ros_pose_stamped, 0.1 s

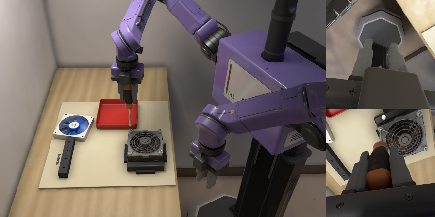R 430 -219 233, 1 -1 -100, -79 61 -1, 30. L 370 157 183, 0 0 -100, 24 -97 0, 27. Camera 783 638 948, -38 -67 -64, -88 48 2
right_pose: {position: {x: 0.4303, y: -0.2188, z: 0.2332}, orientation: {x: -0.439, y: 0.898, z: -0.004, w: 0.001}}
right_gripper: {position: 0.0298}
left_pose: {position: {x: 0.3703, y: 0.1574, z: 0.1830}, orientation: {x: -0.992, y: -0.122, z: 0.000, w: 0.000}}
left_gripper: {position: 0.0265}

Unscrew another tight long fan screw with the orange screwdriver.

right_pose: {position: {x: 0.4304, y: -0.2188, z: 0.2331}, orientation: {x: -0.101, y: 0.995, z: -0.004, w: 0.000}}
right_gripper: {position: 0.0202}
left_pose: {position: {x: 0.3703, y: 0.1575, z: 0.1828}, orientation: {x: -0.992, y: -0.123, z: 0.000, w: 0.000}}
